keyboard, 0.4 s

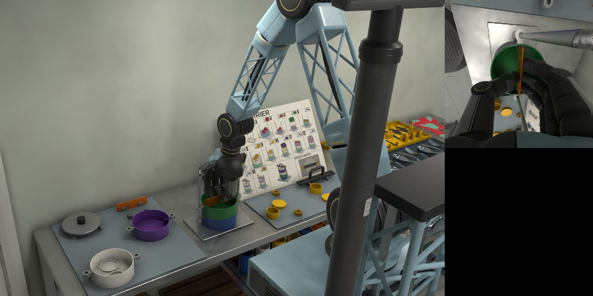R 16 860 1371, -13 98 15, -53 -20 82, 0, tips 0 -8 173, 30 13 178, 0 13 178, -30 13 178. Base. Camera 972, 1 45 89, 100 -2 0

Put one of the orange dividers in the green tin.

> f3
